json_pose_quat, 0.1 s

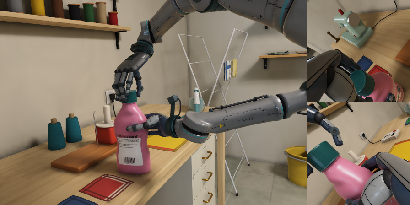R 642 308 157, 50 85 -16, 86 -51 -1, 60, tips 14 11 123, 21 85 123, 4 86 123, -13 85 119, -28 81 107. L 647 314 254, -1 0 -100, 34 -94 0, 62, tips 15 -9 122, 21 -86 123, 4 -86 123, -12 -87 120, -28 -87 105. Camera -103 566 369, 90 -40 -18, -42 -91 -6
{"right": {"position": [0.642, 0.308, 0.157], "rotation": [0.323, -0.663, -0.377, -0.560], "gripper": 0.060, "thumb": [0.014, 0.011, 0.123], "index": [0.021, 0.085, 0.123], "middle": [0.004, 0.086, 0.123], "ring": [-0.013, 0.085, 0.119], "little": [-0.028, 0.081, 0.107]}, "left": {"position": [0.647, 0.314, 0.254], "rotation": [0.001, 0.985, 0.170, -0.006], "gripper": 0.062, "thumb": [0.015, -0.009, 0.122], "index": [0.021, -0.086, 0.123], "middle": [0.004, -0.086, 0.123], "ring": [-0.012, -0.087, 0.120], "little": [-0.028, -0.087, 0.105]}}

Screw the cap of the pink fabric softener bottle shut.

{"right": {"rotation": [0.323, -0.662, -0.378, -0.560], "gripper": 0.045, "thumb": [0.014, 0.048, 0.112], "index": [0.021, 0.062, 0.121], "middle": [0.004, 0.070, 0.120], "ring": [-0.012, 0.077, 0.119]}, "left": {"position": [0.647, 0.315, 0.256], "gripper": 0.054, "thumb": [0.015, -0.014, 0.122], "index": [0.021, -0.084, 0.123], "middle": [0.004, -0.082, 0.123], "ring": [-0.012, -0.084, 0.120], "little": [-0.028, -0.084, 0.106]}}
